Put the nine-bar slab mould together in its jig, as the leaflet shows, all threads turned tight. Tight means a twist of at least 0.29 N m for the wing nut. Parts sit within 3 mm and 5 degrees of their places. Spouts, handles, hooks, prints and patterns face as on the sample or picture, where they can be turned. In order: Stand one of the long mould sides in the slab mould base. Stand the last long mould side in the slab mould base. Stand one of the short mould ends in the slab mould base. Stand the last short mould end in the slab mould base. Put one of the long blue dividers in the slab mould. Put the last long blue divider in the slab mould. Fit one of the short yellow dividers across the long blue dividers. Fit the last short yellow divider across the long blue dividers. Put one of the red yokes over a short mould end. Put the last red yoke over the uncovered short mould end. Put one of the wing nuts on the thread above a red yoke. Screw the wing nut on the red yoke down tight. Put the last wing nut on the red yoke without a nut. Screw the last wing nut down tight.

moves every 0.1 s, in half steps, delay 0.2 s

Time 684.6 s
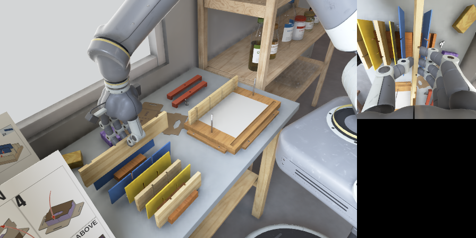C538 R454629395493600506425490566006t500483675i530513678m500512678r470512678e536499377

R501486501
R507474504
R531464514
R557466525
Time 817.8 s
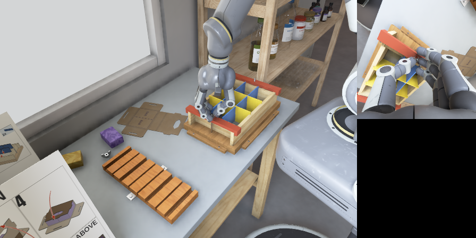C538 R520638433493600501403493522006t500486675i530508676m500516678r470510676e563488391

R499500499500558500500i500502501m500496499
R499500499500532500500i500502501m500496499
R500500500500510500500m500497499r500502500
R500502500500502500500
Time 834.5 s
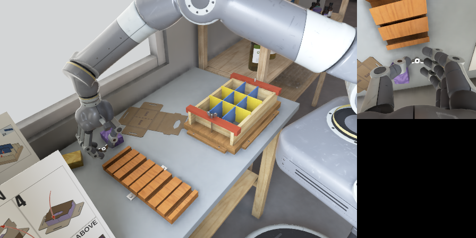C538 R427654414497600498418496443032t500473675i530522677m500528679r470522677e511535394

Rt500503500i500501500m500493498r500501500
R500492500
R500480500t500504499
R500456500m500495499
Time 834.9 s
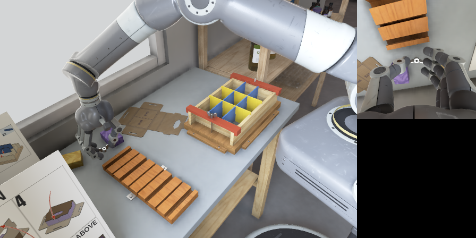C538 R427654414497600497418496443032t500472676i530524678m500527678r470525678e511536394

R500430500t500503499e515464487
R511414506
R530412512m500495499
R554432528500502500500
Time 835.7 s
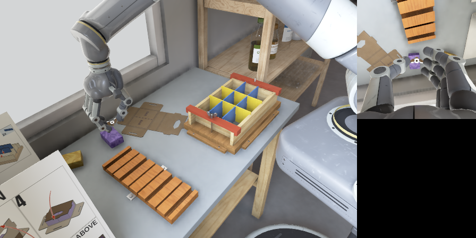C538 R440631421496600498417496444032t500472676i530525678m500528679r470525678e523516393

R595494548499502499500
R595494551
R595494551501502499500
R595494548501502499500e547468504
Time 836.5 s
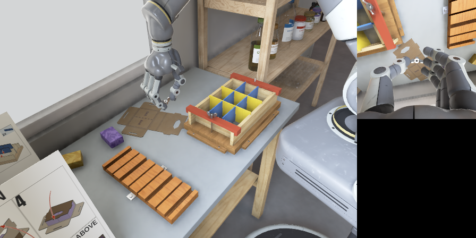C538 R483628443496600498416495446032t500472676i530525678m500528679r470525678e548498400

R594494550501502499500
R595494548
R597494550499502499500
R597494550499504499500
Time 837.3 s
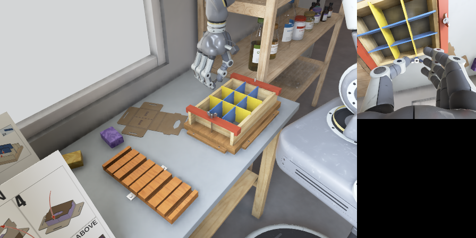C538 R526625466496600497414495449032t500472676i530525678m500528679r470525678e568491405

R597494550e526500511
R595494551500502500500
R594496550
R590502546500502497500
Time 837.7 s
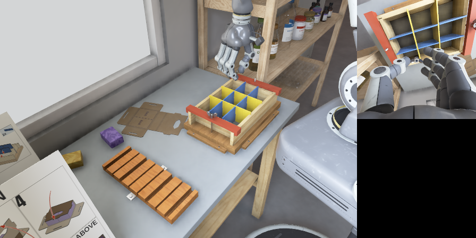C538 R547624477496600498414496449032t500472676i530525678m500528679r470525678e576490408

R578510540
R555520529501502499500
R527526515
R507520504
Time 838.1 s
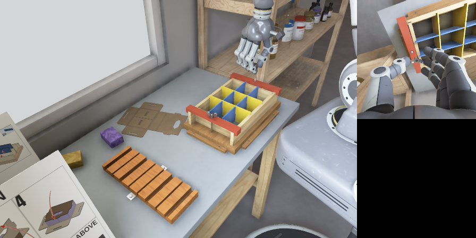C538 R566625486497600498413496451032t500472676i530525678m500528679r470525678e581492413

hold
R499502499
hold
hold
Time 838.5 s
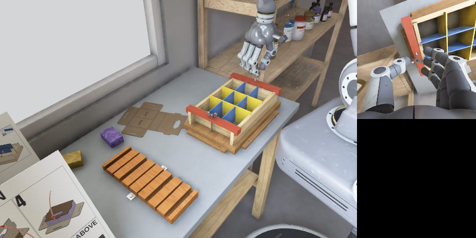C538 R568629487497600498413496451032t500472676i530525678m500528679r470525678e582494416

hold
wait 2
R500508500
R499518499
R497522500
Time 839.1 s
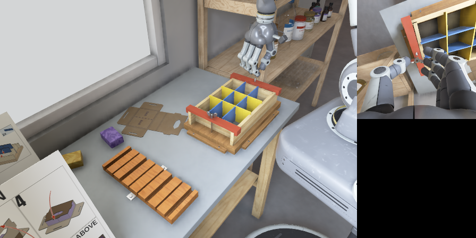C538 R568629487497600498413497451032t500472676i530525678m500528679r470525678e582494416

R499522501
R500518500
R501512499
R501508499
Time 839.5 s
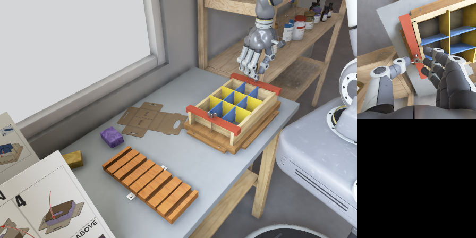C538 R567634487497600498413496451032t500472676i530525678m500528679r470525678e581495419

R500508500
R500508500
R500508500
hold
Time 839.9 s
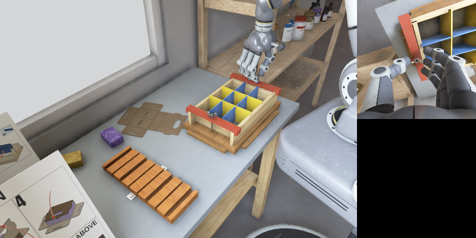C538 R567636487497600498413497451032t500472676i530525678m500528679r470525678e581496420

hold
hold
R500504500
R500508500499504501500
R500506500499524501500
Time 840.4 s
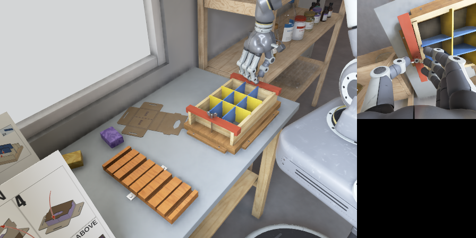C538 R567637487497600498413497451032t500472676i530525678m500528679r470525678e581497420

R499502499500546500500
R499502499501572499500
R500502497500592500500t500504499e467498488
R500502497500598500500t500505499m500495499
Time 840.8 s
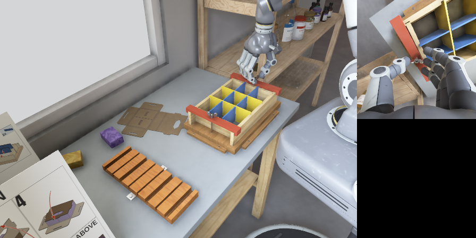C538 R567638487496600499403496474032t500472676i530525678m500527679r470525678e580497421

R499502499500590500500
R499502499500556500500
R500502500t500504499
hold
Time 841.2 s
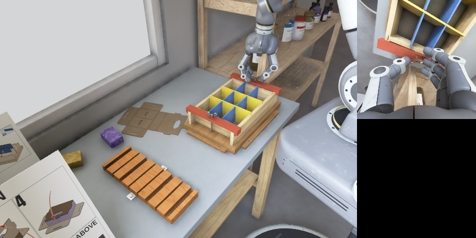C538 R567638487496600502408496540032t500472676i530525678m500527679r470525678e573497418

hold
R500502503t500503499m500496499
R503500508501500501500t500501500m500499500
R504500518t500499500i500501500m500501500r500501500
R503500528501500501500t500498500i500503500m500502500r500503500
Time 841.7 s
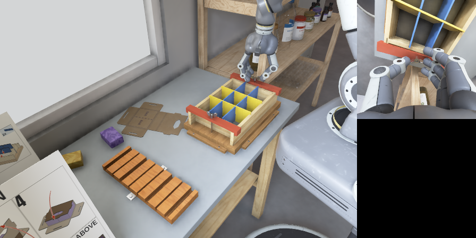C538 R567638487496600502410496543032t500472676i530525678m500527679r470525678e572497418

R490500535500500503500t500497500i500504500m500504500r500504500
R481500534t500493500i500507500m500507500r500507500
R480498517501502501500i500506500m500505499r500506500
R484498496m500502499
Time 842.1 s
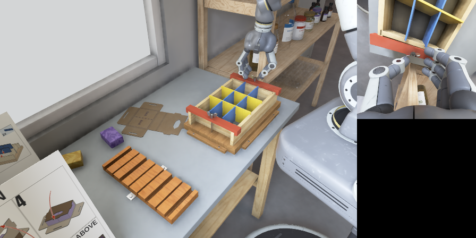C538 R566638493495600502410494543038t500469676i530528678m500530679r470528678e573499421

R497498472501504501500i500502500r500502500
R502500458501506501500
R487500459500508500500i500501500
R464500468500508500500
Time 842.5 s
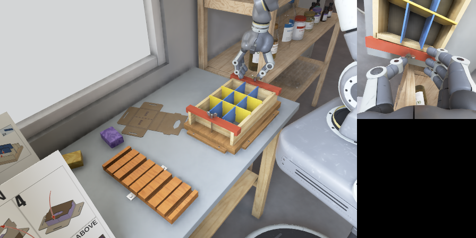C538 R564637491494600503411493545046t500465676i530533678m500534678r470533678e572499420

R452500495500508500500
R452500520499508501500t500500499
R472500543499508501500
R495500554500508500500t500503499
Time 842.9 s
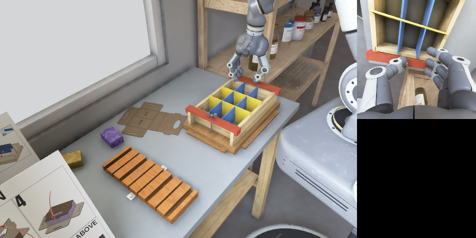C538 R557637487494600504414493550048t500462676i530533678m500534678r470533678e569497416

R525500549501508499500e496520524
R548500536500508500500t500503499e509510517
R558500506501506501500t500501500
R552502478501506501500
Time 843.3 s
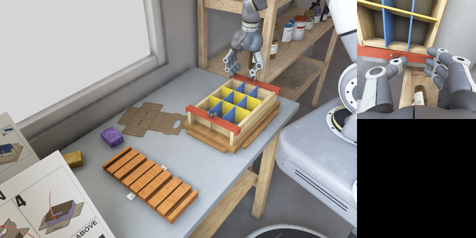C538 R557637497495600503418494556045t500465675i530533678m500534678r470533678e566501421

R528500457500508500500t500498501
R501500450500508500500
R473500459500508500500t500497501
R456500476500508500500t500497501
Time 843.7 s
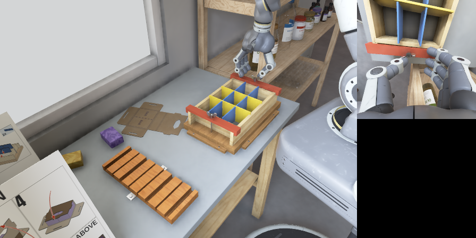C538 R565638492494600504421493561043t500467675i530533678m500534678r470533678e570499420

R452500506499508499500t500497501
R459500530499508499500
R482502550500508500500t500501500
R508500555501508501500
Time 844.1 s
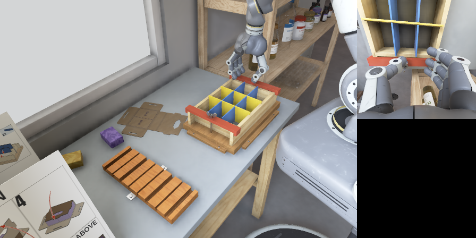C538 R557637489495600504425493566049t500462677i530533678m500534678r470533678e566498416

R537500545501508501500t500504499
R557500525503508500500
R557500494501506499500
R543500467500506500500
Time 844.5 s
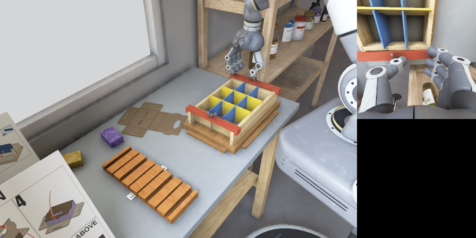C538 R560638499495600505430493571045t500465676i530533678m500534678r470533678e565502422

R518500453500508500500
R491500452500508500500t500498500
R464500468500508500500
R450500488500508500500t500497500
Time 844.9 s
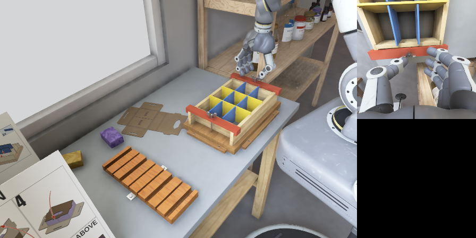C538 R566638492495600505434493575044t500466675i530533678m500534678r470533678e569499419

R454502516500508500500e465516502
R467502540500508500500t500499500e466524517
R492500551500508500500e485524527
R519500552500508500500t500503500
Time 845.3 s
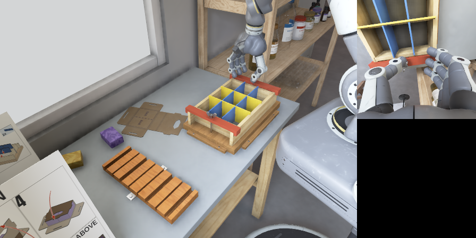C538 R558638491496600506439493579049t500462676i530533678m500534678r470533678e564499416

R546500536500508500500t500504500
R561500515500508500500
R554500482501508501500t500501501
R535500459503506500500
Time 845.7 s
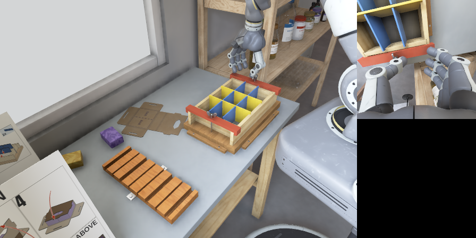C538 R562638500496600505444494583045t500465675i530533678m500534678r470533678e562503422

R507500450501506499500t500498501
R480500455500508500500
R460500475499508499500t500497500
R450500499499508499500t500497500
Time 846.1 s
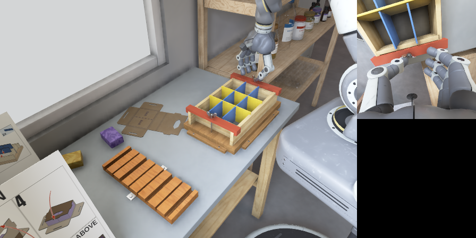C538 R567638492496600506449493586044t500467676i530533678m500534678r470533678e566499418

R456500527500508500500t500497500
R475500548500508500500t500499500
R506500551500508500500
R532500545501508501500t500503499
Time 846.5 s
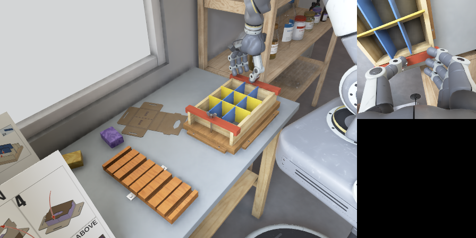C538 R558638493497600506454493589049t500461676i530533678m500534678r470533678e561500417

R554500525501508501500t500503499
R562500499500508500500t500503499
R548500471500508500500t500501500
R524500453500508500500
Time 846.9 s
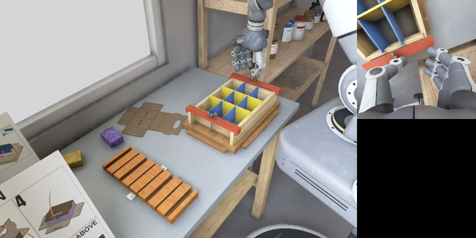C538 R565638500497600506461493592046t500465675i530533678m500534678r470533678e562504422

R494500452501506499500t500498501
R470500462501508499500
R464500482500508500500t500497501
R475500497500508500500t500497501
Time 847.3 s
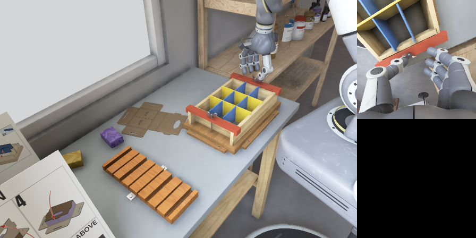C538 R568638492498600507466493594044t500467675i530533678m500534678r470533678e564500418

R493502496500508500500
R505502486499508501500
R515500484
R520500488t500500499e503496494
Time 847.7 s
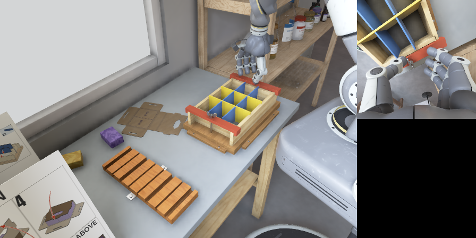C538 R564638490498600507472493596047t500464676i530533678m500534678r470533678e561499415

R514500494
R506500497
Rt500501500
hold
